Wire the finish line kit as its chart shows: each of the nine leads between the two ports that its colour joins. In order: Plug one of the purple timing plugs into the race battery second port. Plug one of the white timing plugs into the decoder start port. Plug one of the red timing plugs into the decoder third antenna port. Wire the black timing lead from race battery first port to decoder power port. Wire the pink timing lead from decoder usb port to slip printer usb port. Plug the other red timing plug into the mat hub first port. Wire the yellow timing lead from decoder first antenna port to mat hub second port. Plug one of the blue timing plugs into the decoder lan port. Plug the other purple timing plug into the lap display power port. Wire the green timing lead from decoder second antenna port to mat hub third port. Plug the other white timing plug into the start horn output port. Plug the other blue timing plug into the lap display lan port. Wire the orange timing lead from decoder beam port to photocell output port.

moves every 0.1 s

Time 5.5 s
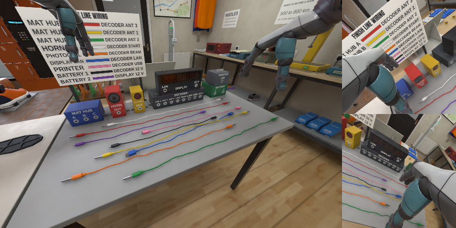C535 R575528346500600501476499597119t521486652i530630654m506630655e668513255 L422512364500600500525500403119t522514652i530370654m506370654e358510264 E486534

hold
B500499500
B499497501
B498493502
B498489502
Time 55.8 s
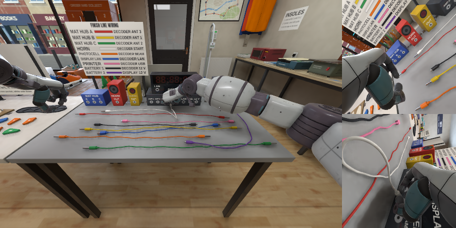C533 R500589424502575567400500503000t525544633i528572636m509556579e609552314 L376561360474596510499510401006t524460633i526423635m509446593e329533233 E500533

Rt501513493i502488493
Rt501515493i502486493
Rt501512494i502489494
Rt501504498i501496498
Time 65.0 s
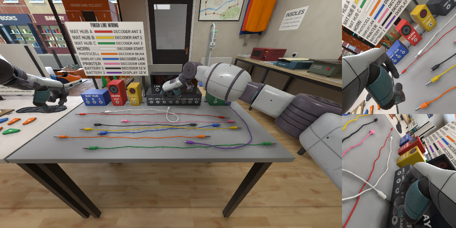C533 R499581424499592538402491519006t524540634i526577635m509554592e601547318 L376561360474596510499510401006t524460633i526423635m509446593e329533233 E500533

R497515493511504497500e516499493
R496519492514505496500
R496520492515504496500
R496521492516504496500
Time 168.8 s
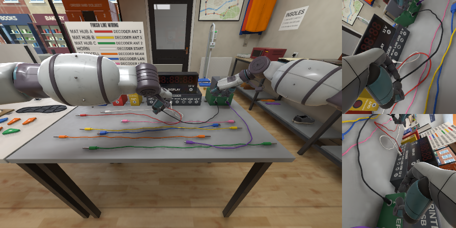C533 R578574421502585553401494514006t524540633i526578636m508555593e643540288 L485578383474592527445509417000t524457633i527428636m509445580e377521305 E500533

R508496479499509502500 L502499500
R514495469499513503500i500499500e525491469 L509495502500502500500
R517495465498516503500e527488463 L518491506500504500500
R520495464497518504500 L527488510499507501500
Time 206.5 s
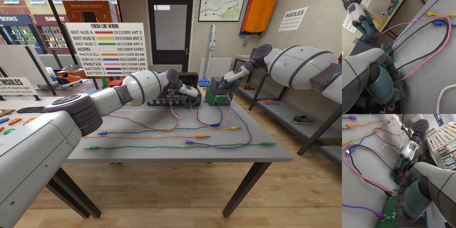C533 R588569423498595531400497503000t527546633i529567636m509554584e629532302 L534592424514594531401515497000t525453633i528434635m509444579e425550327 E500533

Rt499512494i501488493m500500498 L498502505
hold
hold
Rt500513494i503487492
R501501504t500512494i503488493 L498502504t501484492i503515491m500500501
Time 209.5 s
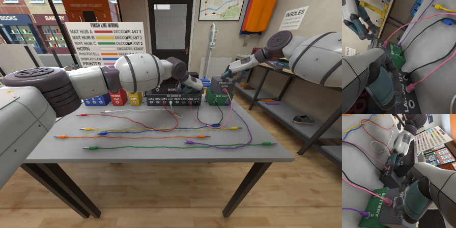C533 R589551420501585552401493514006t524539633i526578635m509554593e643528287 L533575421499585553401507487007t524461633i527422635m509446593e417530325 E500533

R505500498 L505500499 B502505500
R507500498 L508500498 B502508500
R509500498 L509501497 B503510500
R511500497 L511500496 B503512500
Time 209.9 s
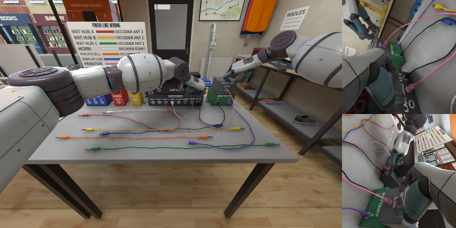C533 R592551419501585553401493514006t524539633i526578635m509554593e645529285 L537575420499585553401507487007t524461633i527422635m509446593e420530325 E500533

R513500496 L514500496 B504514500
R514501495 L514500496 B504515500
R514500496 L514500496 B505515500
R513500496 L513500496 B504514500
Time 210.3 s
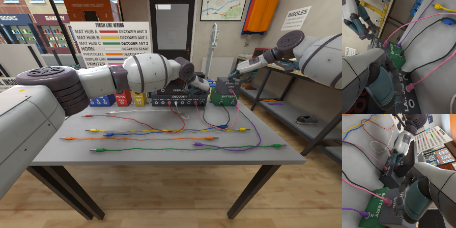C533 R598551417501585553401493514006t524539633i526578635m509554593e647530283 L543575418499585553401507487007t524461633i527422635m509446593e424529326 E500533

R513500496e504497495 L513500496e508496501 B504513500
R512500496 L512500496e508495501 B503511500
R510499497 L510499496 B503510500
R507500498 L508500497 B502508500
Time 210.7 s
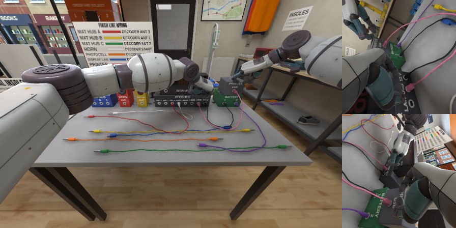C533 R603551416501585553401493514006t524539633i526578635m509554593e648529281 L547575417499585553401507487007t524461633i527422635m509446593e427528327 E500533

R505501499 L505500499 B502505500
hold
hold
hold
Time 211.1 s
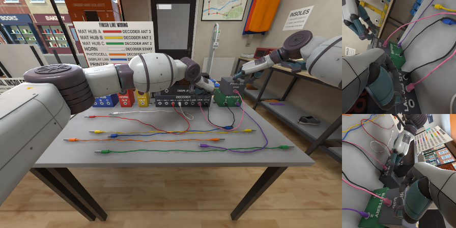C533 R604551416501585552401493514006t524539633i526578635m509554593e648530281 L548575416499585553401507487007t524461633i527422635m509446593e427528327 E500533

hold
hold
hold
R500500500
hold
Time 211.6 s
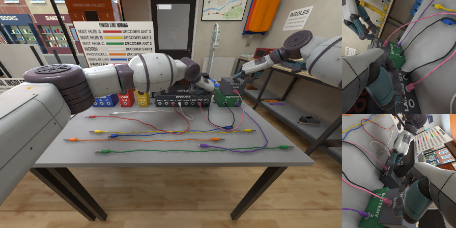C533 R603551416501585552401493514006t524539633i526578635m509554593e648530281 L548575417499585553401507487007t524461633i527422635m509446593e427528327 E500533

hold
R501500494500503500500i500499500 L490499494
R502501488499505501500t500502499i500497499m500500498 L479498488
R503501482499508502500t500501500i500499500m499500500 L468496482500498500500
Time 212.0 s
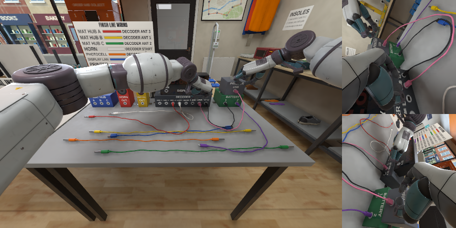C533 R604552412503586552402492519005t524540633i526576635m509554592e650530278 L542574413499585553401507486007t524461633i527422635m509446593e422528326 E500533

R502501479499509502500m500500501 L461496478500496499500e457493488
R504502477499511502500t500499501m500500501 L455496478499492499500e455489485
R505502477499511502500 L452497479498487499500e456489483
R506502478499511503500 L450498481498485499500e458493482
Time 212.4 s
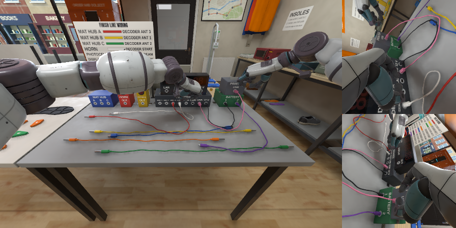C533 R606552403509586550407490535005t524540633i526576635m509554593e657530267 L523573404493585552404508473007t524461633i527422635m509446593e403524320 E500533

R506503478498511503500 L449498483498484499500e459497481
R506502479498511502500 L448497486498485499500e462495480
R506503479498511502500 L448499488498485499500e463497479
R506502480499512502500 L447498490499485499500e464499478
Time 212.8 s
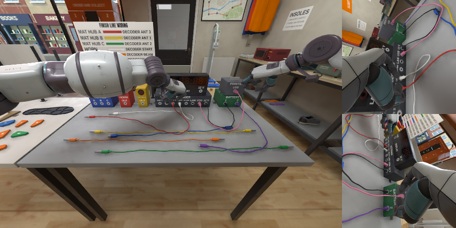C533 R609554394514588546414488550005t524540634i526576635m509554593e662530257 L501572398484587548413510453007t524461633i527422635m509446593e386523311 E500533

R507505481498512502500 L447500491499485499500e466502478
R507503482498511502500 L447498493499486499500e468499477
R507503482498511503500 L447499495498486499500e470500477
R507503483498512502500 L447499496498486500500e473501478
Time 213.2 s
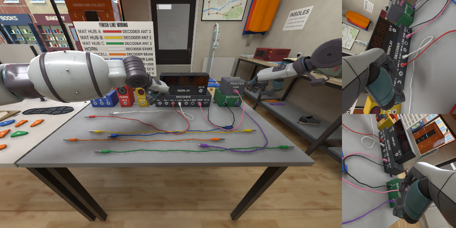C533 R612555386518590541425486565005t524540634i526576635m509554593e666531248 L478571395477588542424511436007t524461633i527422635m509446593e372524301 E500533

R507503484499512502500 L447499497499487500500e474501477
R508504484499511502500 L446500499499487499500e474503476
R508503485498511502500 L446501500499487499500e475504476
R508503486498511502500e504501487 L447501501499487499500e477503477
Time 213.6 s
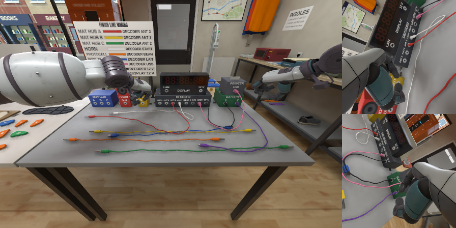C533 R616556379522591535437486577005t524540634i526576635m509554593e668532241 L455571394471589537438512423007t524461633i527422635m509446593e361525291 E500533

R507503486498511502500 L446501501499487500500e479503477
R508503486499512502500 L446500501499487499500e482502478
R507504486498512502500 L446503500498487499500e482504478
R507502487498512502500 L447502502499486499500e484502479
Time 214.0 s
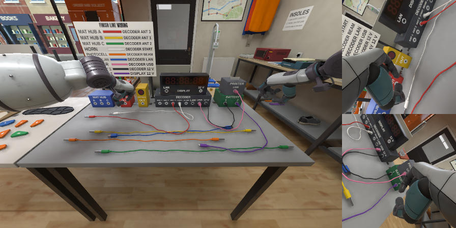C533 R619558373524592529452485586005t524540634i526576635m509554593e669532236 L432572394467590529454511412007t524461633i527422635m509446593e352527281 E500533

R507504487498511502500 L446505501499485499500e486504481
R506503488499511501500 L447505501499485499500e488504483
R506504488498512501500 L447507500499484499500e488504482
R506502489498512502500 L447507500499483499500
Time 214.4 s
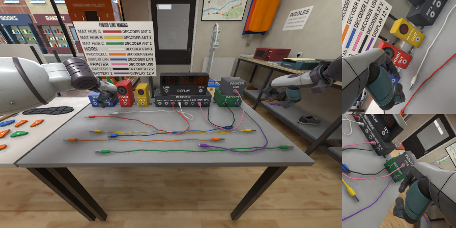C533 R622560368526594523468486594005t524540634i526576635m509554593e670534233 L409575394464591520475511404007t524461633i527422635m509446593e346529273 E500533

R506502489498512502500 L447508500499483499500
R506504488498511502500 L448513500498482499500
R505502489498511502500 L450512500499482499500e495504492
R505502490498512502500 L455513499499484499500e496502493
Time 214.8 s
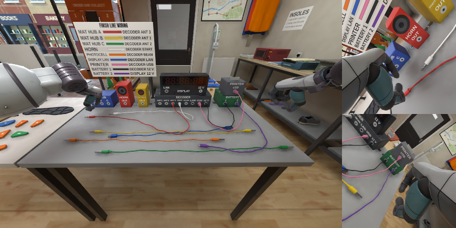C533 R624561362526595516484488598005t524540634i526576635m509554593e670534230 L387580394463592508501509400007t524461633i527422635m509446593e343531268 E500533

R504502490498512502500 L461512499500487500500e496503493
R504501491499511501500 L471511499500493500500
R504501492499510501500 L479509498
R503500495499506501500 L489505499
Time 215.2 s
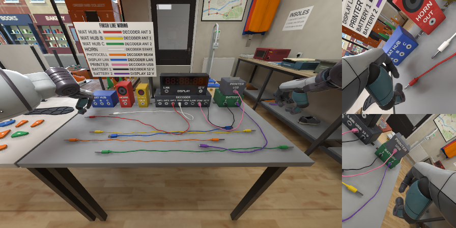C533 R626562359526596511500489599005t524540634i526576635m509554593e671534230 L376585393463593504510509401007t524461633i527422635m509446593e341533265 E500533

R501500498
hold
hold
hold
hold
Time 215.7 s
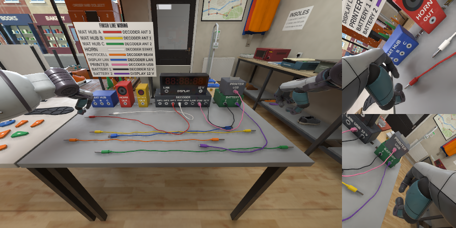C533 R626562358526596510501489599005t524540634i526576635m509554593e671534230 L375585393462593505510509401007t524461633i527422635m509446593e340533264 E500533

R499501500 L500500500
R499501501
L500501500
hold
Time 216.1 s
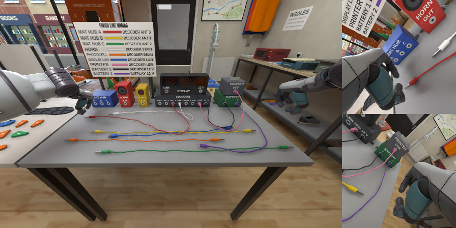C533 R626562359526596510501489599005t524540634i526576635m509554593e670534230 L375585393462593505510509401007t524461633i527422635m509446593e340533264 E500533

hold
hold
L503506501499499506500
L507512502498498513500
L509516503498497516500
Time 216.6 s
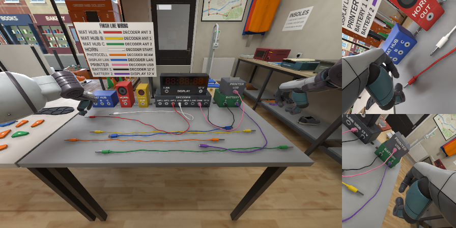C533 R626562359526596510501489599005t524540634i526576635m509554593e671534231 L376587393455589503510509401007t524461633i527422635m509446593e342534268 E500533

L508517503498497516500e514500524
L506519502498498516500e515500524
L505519501498498515500
L504519500499499510500
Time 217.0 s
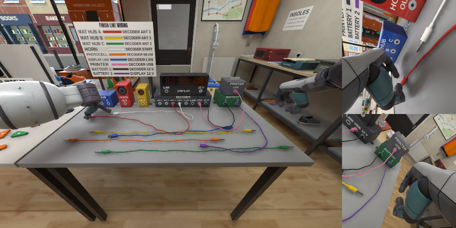C533 R625562359526596510501489599005t524540634i526576635m509554593e670534230 L378594394436577499512508401007t524461633i527422635m509446593e348534277 E500533

L502517500
L500510500500500502500
L500504500
hold
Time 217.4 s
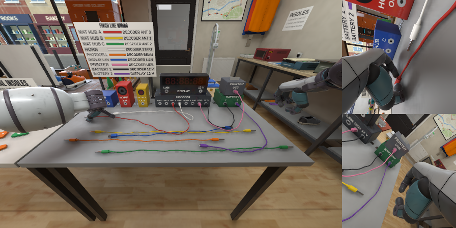C533 R625562359526596510501489599005t524540634i526576635m509554593e670534231 L379598394433574499512509401006t523461632i527422635m509446593e349536279 E500533

Lt501498501i500502500
Lt501495501i500505500
hold
L499504500i500505500
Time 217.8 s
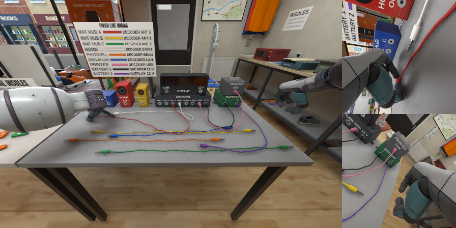C533 R625562359526596510501489599005t524540634i526576635m509554593e670534230 L379597394433574499512509401001t523457633i526425636m509446593e349536279 E500533

Lt501497500i501505500
Lt501502500i501505500
Lt501498498i501505498m500500498
Lt502492496i502509495m500500496
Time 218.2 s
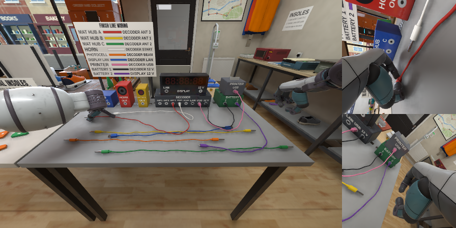C533 R625562359526596510500489599005t524540634i526576635m509554593e670534230 L379597394433574499512510401000t524456633i527427635m509446592e349536279 E500533

Lt502487494i502512493
Lm500500496
Lt502487494i503513494m500500496
Lm500500496
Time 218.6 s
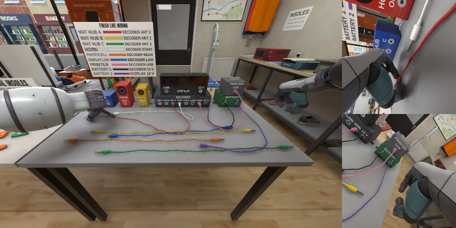C533 R625562359526596510501489599005t524540634i526576635m509554593e670534230 L378597394433574499512510401000t524455633i527427635m509446586e349536279 E500533

Lm500500496
Lm500500496
L500504499
L500501499m500500496
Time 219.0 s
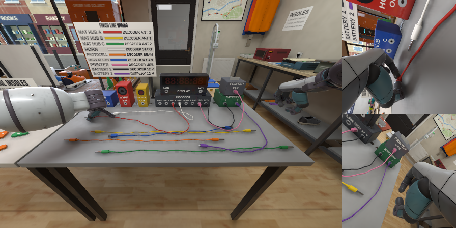C533 R625562359526596510501489599005t524540634i526576635m509554593e670534230 L378597394433574499512510401000t524455633i529427635m509446582e349536279 E500533

L500496499
L500486500
L500477500499501500500t502490495i501512494m500498499e499489498
L501475499499506500500t501494497i499508496m500498499e494487490
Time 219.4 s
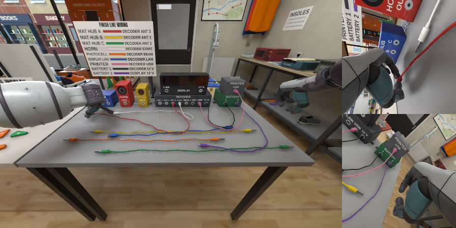C533 R625561358526596510500489599005t524540634i526576635m509554593e671534230 L379590394433574499510508401000t524455633i529427636m509445579e349533278 E500533

L502477498499512500500t501496498i499506497
L502479498500516500500t501495497i500506496
L501484497499518500500t501494497
L501484499499519500500t501492496i501507496
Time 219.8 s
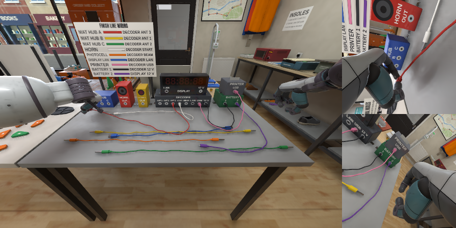C533 R626562359526596510500489599005t524540634i526576635m509554593e671534230 L380583394434573514487507401000t524456633i527428635m509444579e344531270 E500533

L502484499499519500500t501491496i501509496
L502484498499519500500t502490495i502510495
L502486498499519500500t502488494i502511494
L500488499499519500500t502487493i503512493
